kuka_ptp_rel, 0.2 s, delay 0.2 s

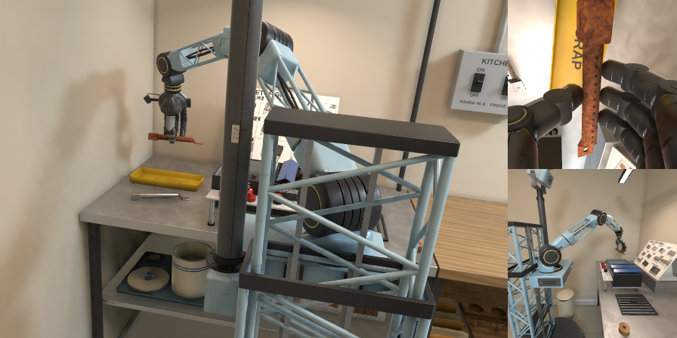R joints -31 52 25 60 -29 63 49, 748 589 199, 20 3 -98, 97 13 20, 15, tips 0 -21 176, 30 17 178, 0 17 178, -30 17 178. Torso joints 480. Base. Camera -841 68 671, 94 12 -33, 16 -98 8

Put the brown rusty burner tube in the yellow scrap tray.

PTP_REL {A1 -0.26, A2 2.01, A3 -0.87, A4 0.83, A5 -0.01, A6 -2.84, A7 1.44}
GRIP(0.0)
